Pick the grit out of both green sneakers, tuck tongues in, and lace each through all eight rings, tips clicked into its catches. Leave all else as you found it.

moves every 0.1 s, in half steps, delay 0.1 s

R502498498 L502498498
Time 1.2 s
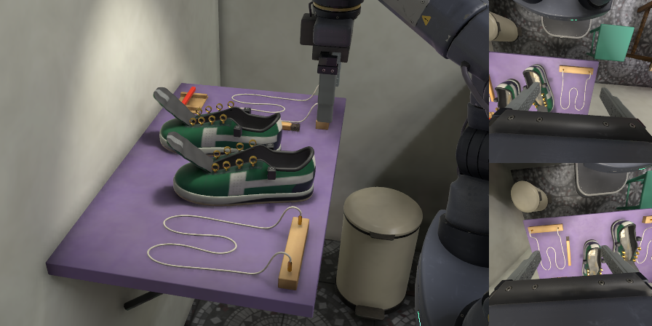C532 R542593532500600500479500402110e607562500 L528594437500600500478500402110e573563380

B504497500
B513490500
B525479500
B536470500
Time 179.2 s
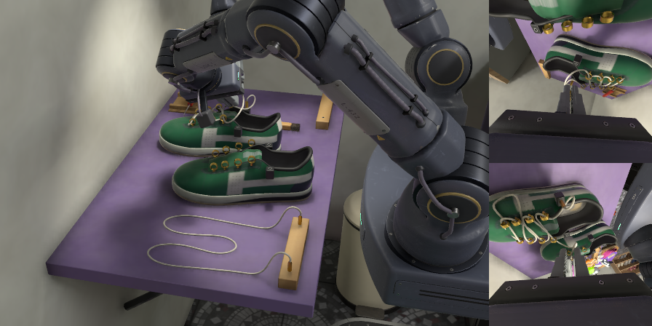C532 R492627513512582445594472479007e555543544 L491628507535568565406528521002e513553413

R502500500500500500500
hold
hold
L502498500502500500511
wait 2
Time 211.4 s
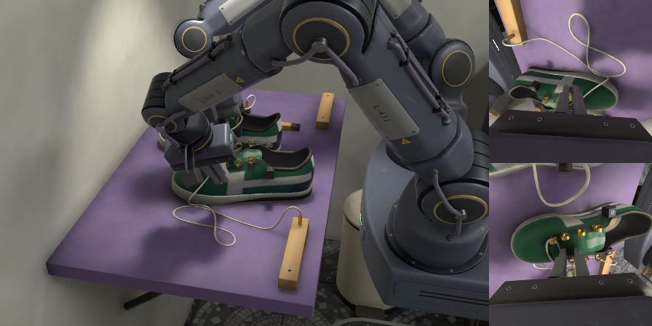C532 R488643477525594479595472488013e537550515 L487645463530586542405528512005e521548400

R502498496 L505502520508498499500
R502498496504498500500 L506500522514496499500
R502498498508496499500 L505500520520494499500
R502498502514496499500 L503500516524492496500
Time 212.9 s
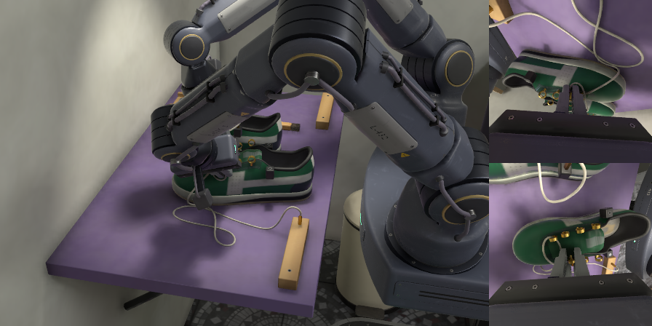C532 R489643477527596495595472488013e537551508 L488646470529571564405528512005e517553393

hold
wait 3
L504498502502500500510
L504498502502500500508
hold
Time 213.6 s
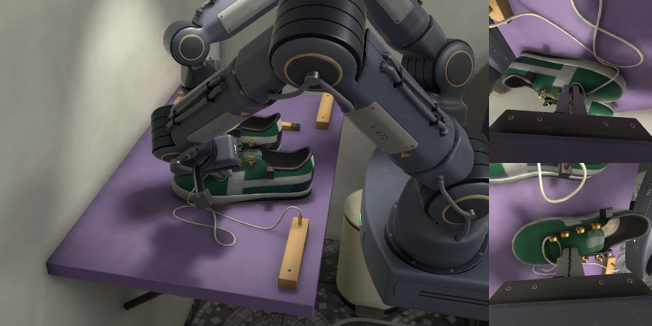C532 R489643476527596495595472488002e536551508 L488646469529571564405528512005e517553393

L502498502
hold
hold
R502498506 L502496498
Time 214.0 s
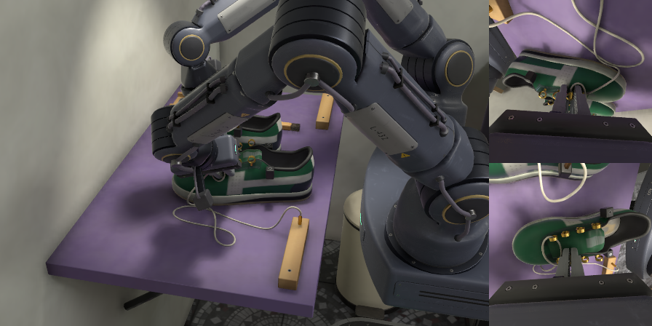C532 R488643476527596495595472488002e536551508 L488646470529571564405528512013e517553393

R503496512 L500492494
R503492520 L497486490
R504488526502500500500 L495482488498500500500
R502486528 L500478496492498501500
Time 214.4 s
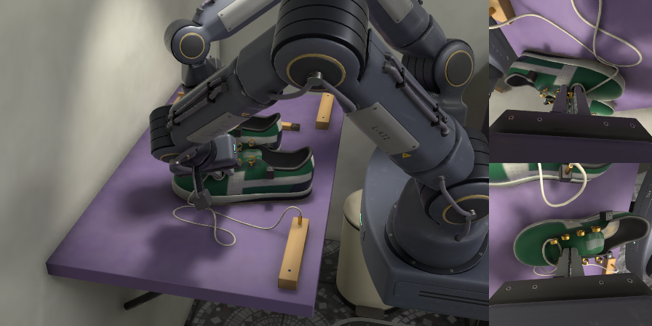C532 R489643478527596495595472488002e537550509 L488644468529571565405528512013e518552392

R500484526498500500500 L509474511484494501500
R504484522488498501500 L516472525478492502500
R511486519476494500500 L519472535474492500500
R519488517466490500500 L521472539472492500500
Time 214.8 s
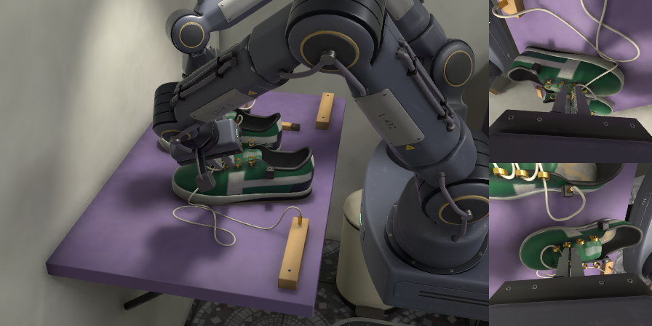C532 R489640483527596492595472489002e539549513 L489639470526577558404528506013e523547396

R523490516460488501500 L521476539472490502500
R521492513466488500500 L518486531478492502500
R515494507480492499500 L514504523486496499500
R508498501490496501500 L509514515
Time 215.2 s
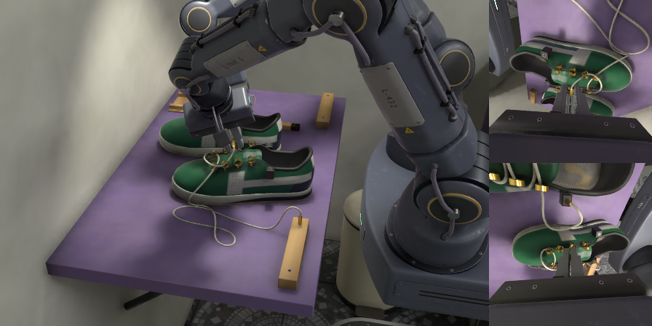C532 R492638487528592471596472504002e541547526 L493635477522587545404527495013e527542405

R504498500496498500500 L507516510498500500500
L506508506
L504504502
hold
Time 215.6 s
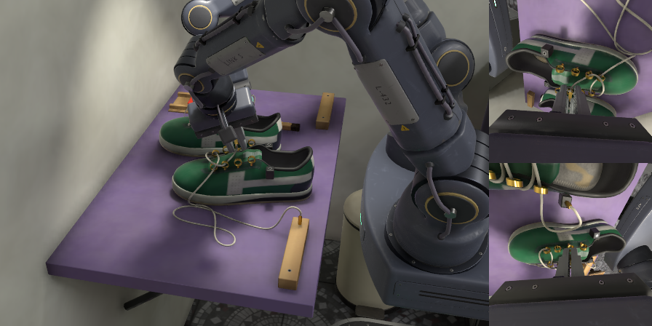C532 R493638487529590467596472507002e542547528 L494638479523588542404528494013e526543407

hold
hold
L502498500500500500487
hold
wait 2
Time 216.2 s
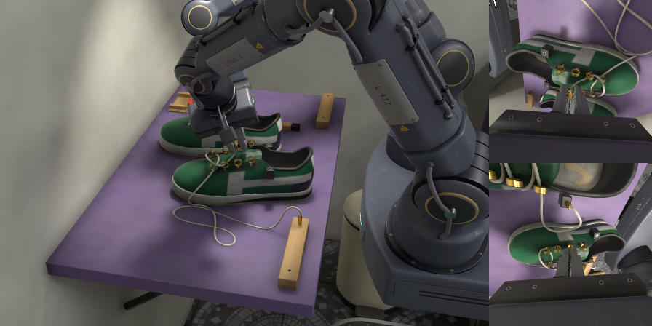C532 R493638487529590468596472507002e542547528 L494638479523588542404528494007e525543407

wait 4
R500500500500500500511
hold
hold
hold
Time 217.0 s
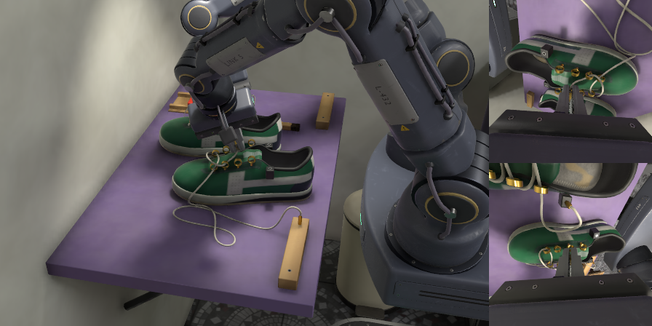C532 R493638487529590468596472507002e541547528 L494638479522588542404528493005e525543407

hold
hold
R502498506498502500500 L502498498496500500500
R503496516490504501500 L502500496490502499500
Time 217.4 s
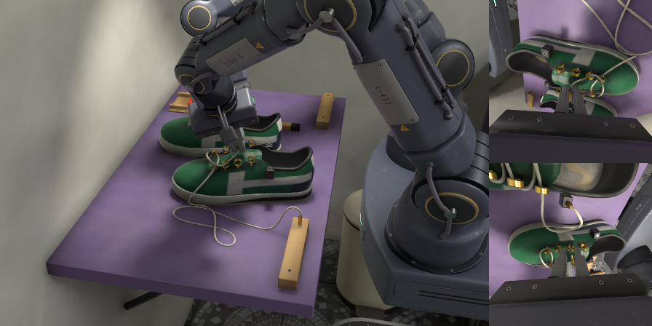C532 R493638487529590468596472507013e542547528 L494638479523588542404528494005e526543408

R503498520478506500500 L501500492478506498500
R503506514462512497500 L501502488464510497500
R503512508456514495500 L501498486456512497500
R502512506460512497500 L501498490456512499500
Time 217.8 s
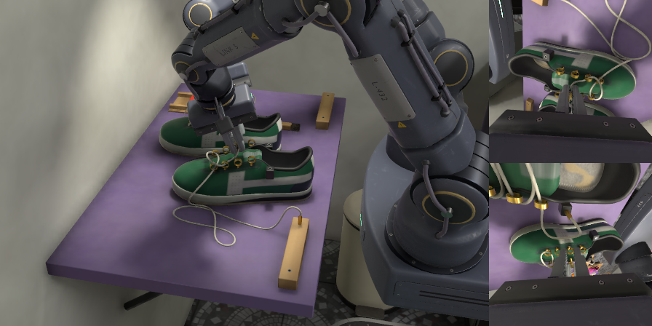C532 R493638490527582449596472506013e542550539 L494638477526594524404528493005e524543416

R504506502474508500500e494518531 L502496494468510498500
R502500500488504501500
hold
hold
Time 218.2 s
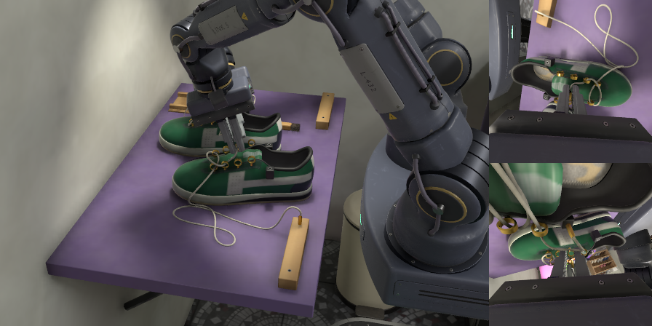C532 R493640491525572435596473506013e541552543 L494638476528596504404528493005e523544422

hold
L502504504
R504502498500498498500 L505510508504500502500
R504506498 L505512512508498501500
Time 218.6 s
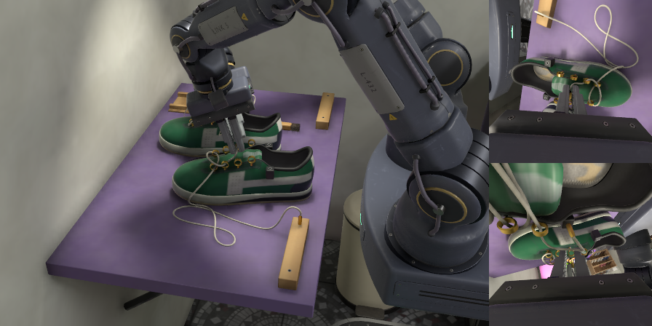C532 R493640490525572435596473506013e541552543 L494639477528596505404528493005e523544422

R506508498 L505512512510496501500
R506510498 L503510514510496501500
R506512496 L503508516510498501500
R506512496 L503506516502500500500
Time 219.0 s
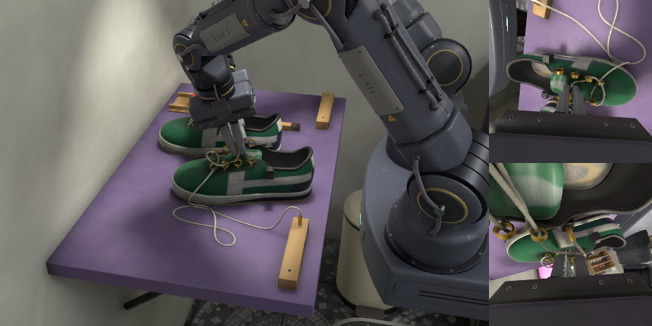C532 R494642490526572436596472507013e540553543 L495641480526596512404527493005e522544421

R504510498 L503504514496502500500
R504506500 L501500510492502501500
L500498506494502498500
R502500498
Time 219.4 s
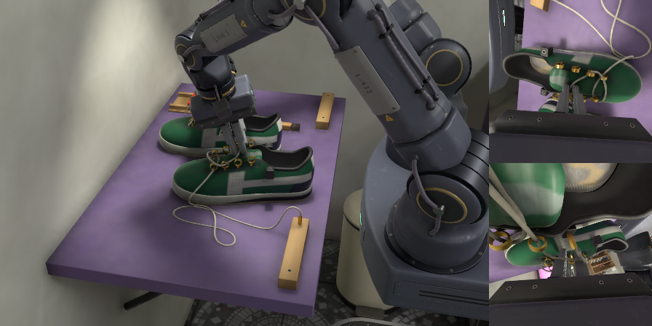C532 R495644490526572436596472507013e540554543 L495642482527596509404527493005e521546425

L502500500498500500500
hold
hold
hold
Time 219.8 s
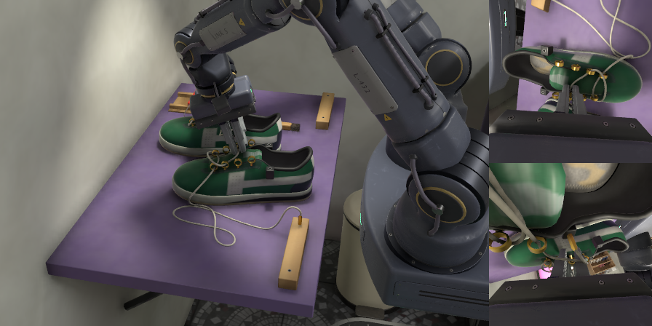C532 R495644489526572436596472507013e540554543 L495642483527596508404528493005e521546425

hold
L502498498
hold
hold
hold
R502498500500500500487
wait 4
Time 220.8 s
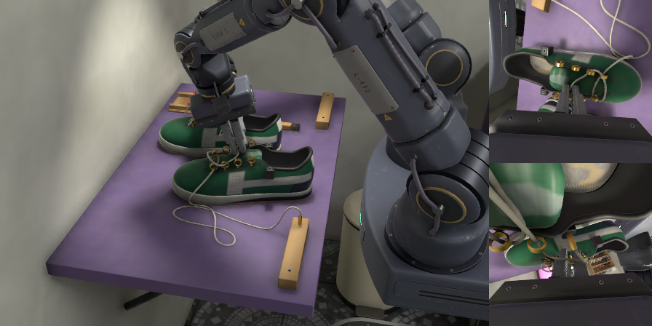C532 R495644490526572436596472507004e540554543 L495642483527596508404528493005e521546425

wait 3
L502498498500500500510
L502498498500500500508
R502500500
R502500500
hold
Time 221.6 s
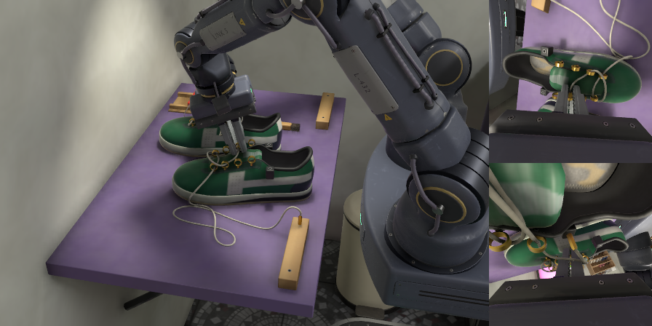C532 R495644490526572436596472507002e540554543 L495642482527596508404528493015e521546425

hold
R502498504506500502500 L500496500
R501500510516496503500 L498488498
R501500520526492502500 L498482498
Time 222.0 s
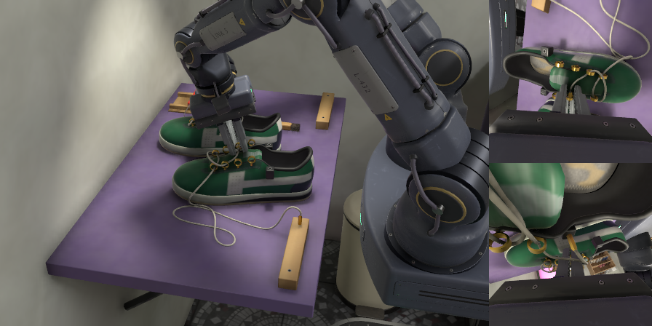C532 R495644490526574438596472506002e540553542 L494641482527596508404528493013e521545425

R500498530532490504500 L498478496502502500500
R498494532534492504500 L503484490508506503500
R496490528530492502500 L514496477519514509500
R497488520526492502500 L522508470525518508500
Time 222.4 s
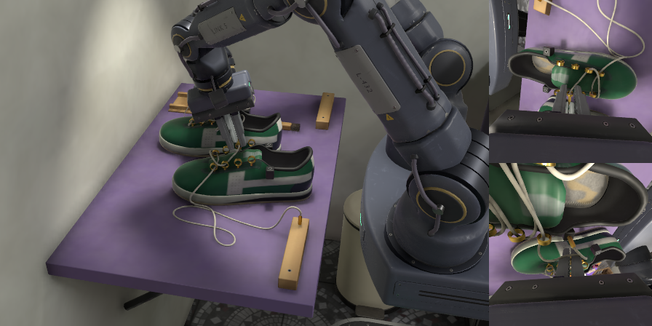C532 R494644496527585455596472506002e541550537 L494638482527596509404527496013e523544423

R497488518524492502500 L520518472521516507500
R499482516527496506500 L515520483512510505500
R499472518533498512500 L507516491
R503462518537500517500 L504508496
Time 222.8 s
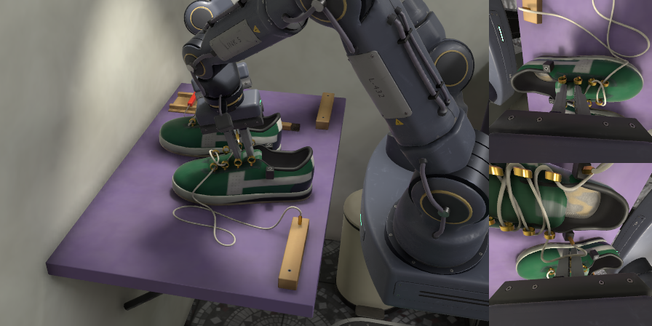C532 R493640500526593475596474505002e545545530 L497642476523595521403522510013e525542413

R503458520536502519500
R501456520529502516500
R500458522519502511500
R496462522513500507500
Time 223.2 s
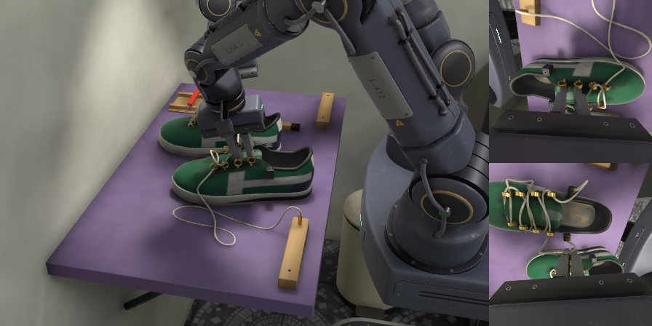C532 R494632504515599498599485499002e553539525 L498643476523595521403522510013e525542413

R496464522509500507500e518488495
R495464520508500505500
R497464520506500506500
R495464520506498506500
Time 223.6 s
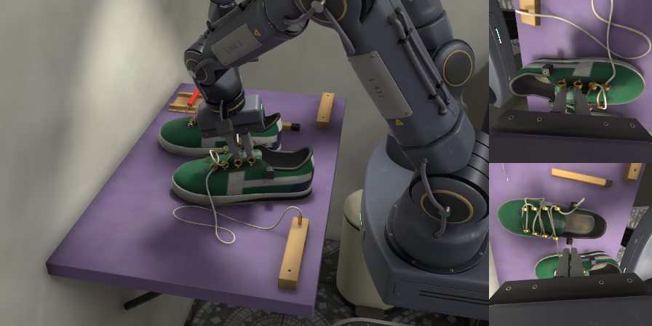C532 R492625509511599504599489498002e557537525 L498643476523595520403522510013e525542414

R496462522508498505500
R496462522508500505500
R496462522508500505500
R495462520506500506500
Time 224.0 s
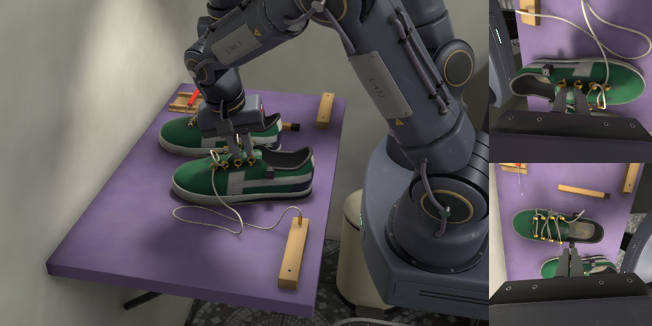C532 R491617513507599509600494498002e560535526 L498643476523595520403522510013e525542414

R495462520509500507500
R495464520509500507500
R495464520508498505500
R497470512504500504500 L502496500
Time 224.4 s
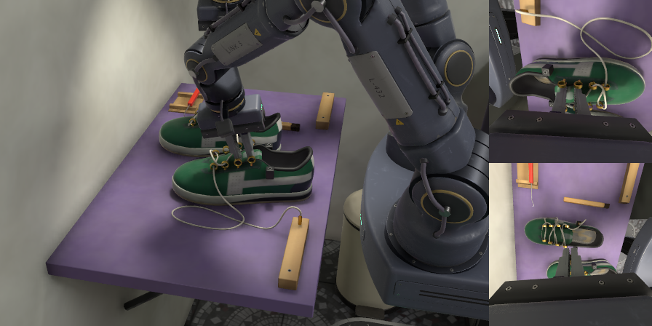C532 R490610517502599515600498498002e563534526 L498643476523595520403522510013e525542414

R502486500500502502500 L502488500
R506508469488506499500 L499472490504500500500
R511532431475512494500 L496452472508498497500
R515550403465518491500 L491444453512494495500
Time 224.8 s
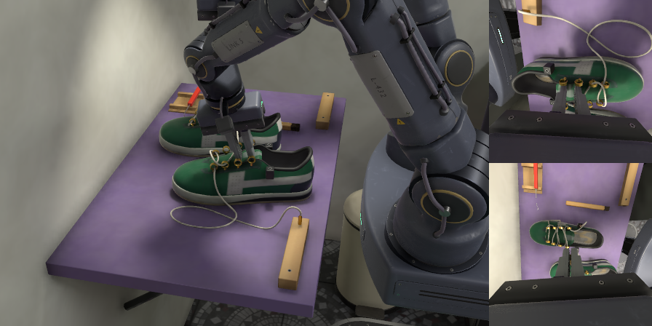C532 R490608515502599511600498496002e563534526 L497639475523595522403522510013e528541410

R518558390461520489500 L488448439514492493500
R518556390459520489500 L490464439514494493500
R518554390459518489500 L492478448512494493500
R517552397463514489500e467516490 L495490460510496495500
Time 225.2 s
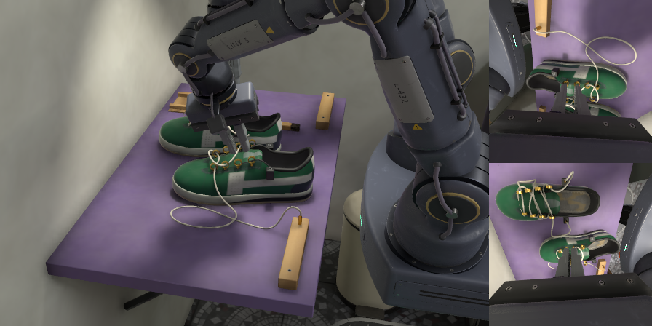C532 R493620493509598484598488484002e557537525 L495630463526591532404525508013e533539400

R517552405469506488500e461520485 L498500470508496495500
R516552415477496488500 L501508484
R513548429483486489500 L504514498502498498500
R508538449489484491500 L507520508
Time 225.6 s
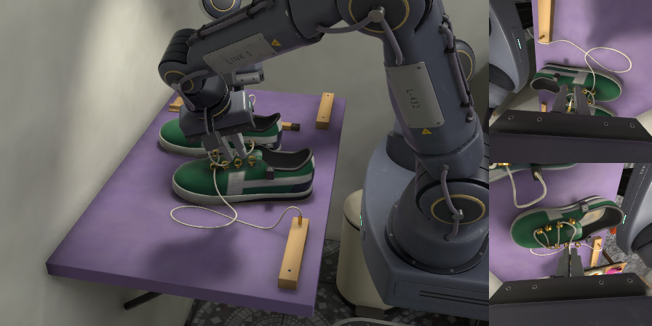C532 R496631473518592465596476486002e548542522 L494630458528589537404528506013e534540398

R506524469496490494500 L509524509
R505512486498494498500 L511522511
L511516509
R502498500500500500500 L506510506
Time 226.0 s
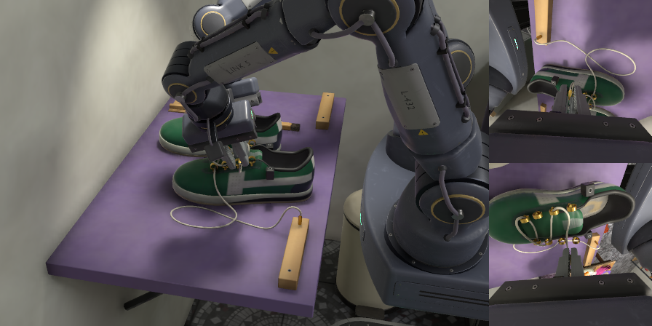C532 R496636468523590463596472494002e544545520 L495635460528588537404528506013e532540399

hold
hold
hold
hold
hold
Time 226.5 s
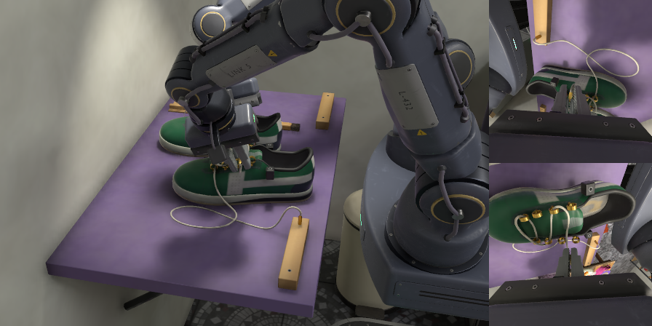C532 R496636468524590463596472493002e544545520 L496636460528588537404528506013e531541399

L502498502
L502498504
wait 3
L502498500500500500487
hold
hold
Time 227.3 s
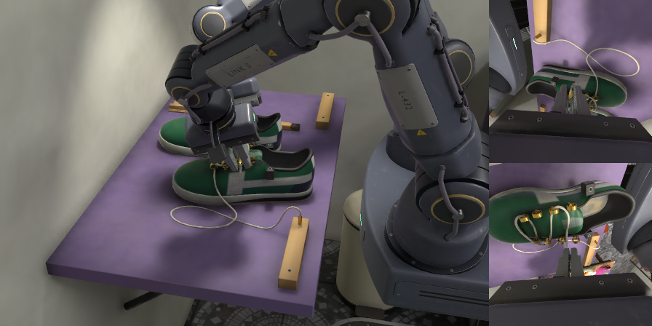C532 R496636468524590463596472493002e544545520 L496636460528588537404528506013e531541399

hold
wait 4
R502500502500500500511
hold
hold
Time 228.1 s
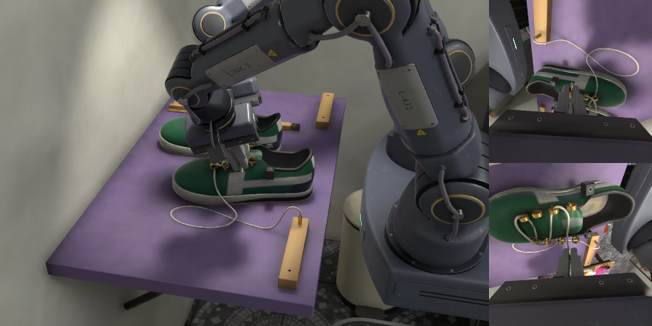C532 R496636468524590463596472493002e544545520 L496636460528588537404528506005e531541399

hold
R502498500
hold
R507494508502500500500
R516490523506498500500
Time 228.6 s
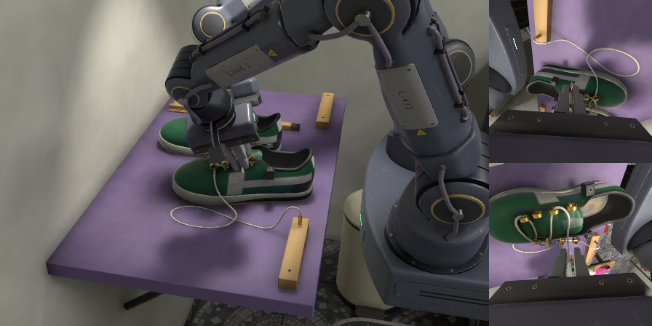C532 R496636468524590463596472493013e544544520 L496636460528588537404528506005e531541399

R530488532514496501500
R547488535522494500500
R548500527524494498500 L504500500
R531520516 L506502500502500502500
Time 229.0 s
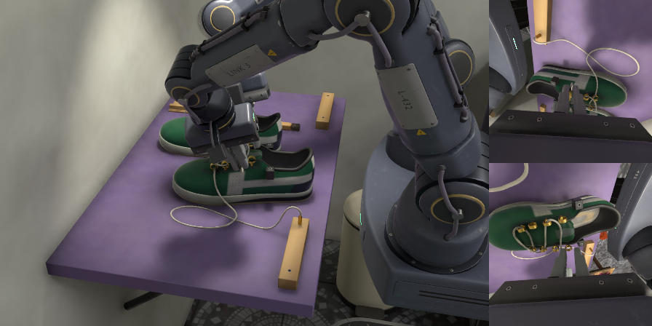C532 R503634474525593474596473493013e550540519 L496636460528588537404528506005e531541399

R505532508506498500500 L510506501504500502500
R480528503502500500500 L518510503506500500500
R472514500 L522514502508500499500
R482504499 L518518503508500499500
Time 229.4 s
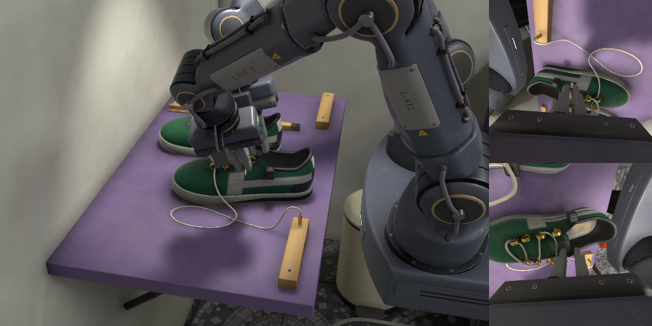C532 R502639475526594479596472493013e546543518 L498638460528587540404528507005e532541397

R494500500 L510514503
L504508504
hold
hold
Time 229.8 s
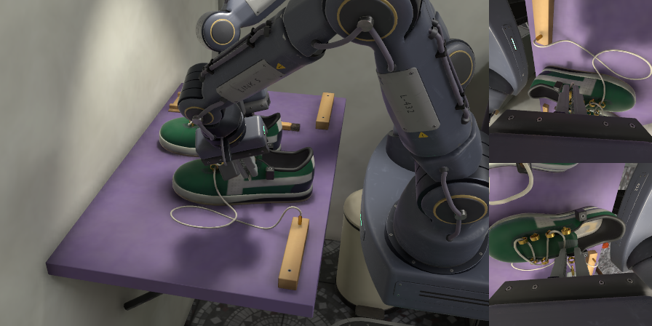C532 R501640475526594479596472493013e545543518 L500640461529586543404528508005e531541397

L502498500
L504500502
L505504508e497498510
L505506514
R502498498 L503504518504498500500
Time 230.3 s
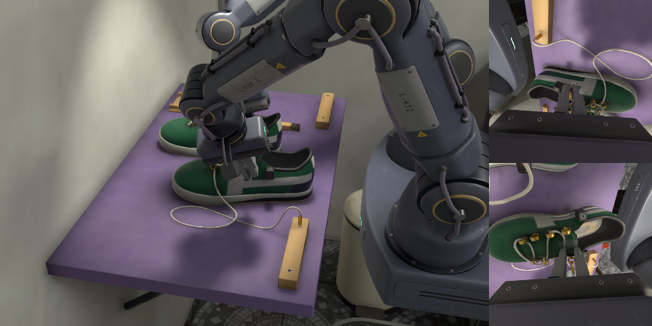C532 R501640475526594479596472493013e545543517 L500641462528586542404528508005e531541399

R502498496502500500500 L503502520512496499500
R502498496506498500500 L503500520518494499500
R502500500512496499500 L503500518522494498500
R502500502518496499500 L503500516524492500500
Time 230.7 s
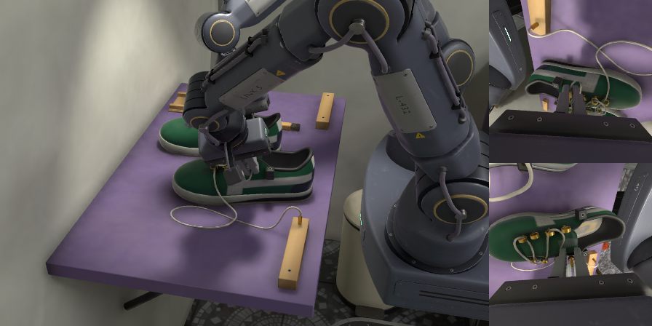C532 R501640475527595483596472493013e545543515 L501642466528580553404528508005e529543397

R502500502518496499500 L503500512524492500500
R504498502514496499500 L503498508518494499500
R502498504508496501500 L502498506510498499500
hold
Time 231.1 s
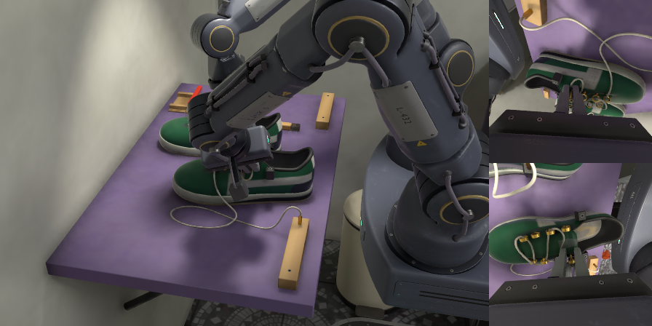C532 R501639475528596493596472492013e544544511 L501642468526573563404528507005e528544393

R502500502502500500500
hold
hold
R502498502500500500487
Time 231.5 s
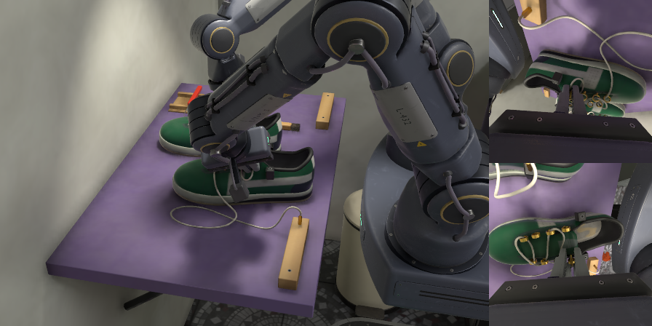C532 R501640475528596495596472492013e544544510 L501642468526573564404528507005e528545393

hold
hold
hold
hold
hold
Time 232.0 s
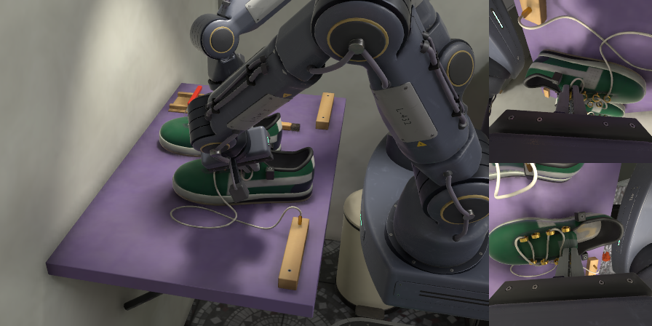C532 R501640475528596495596472492002e544544510 L501642468526573564404528507005e528545393

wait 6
L502500500500500500510
L502500500500500500508
hold
hold
L502498502
hold
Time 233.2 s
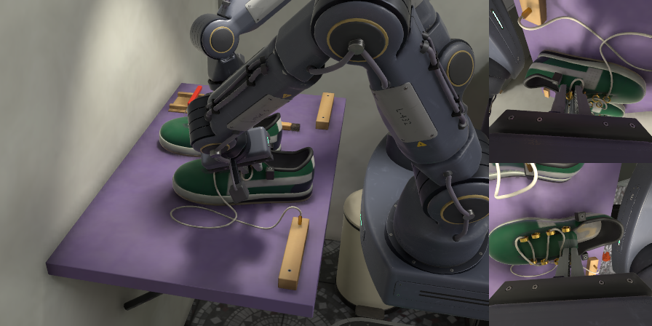C532 R501640475528596495596472492002e544544510 L501642468526573564404528507015e528545393

R502498506498500500500 L502496500
R503498510 L500492494
R501496518498502500500 L497486490
R502494524 L497484488
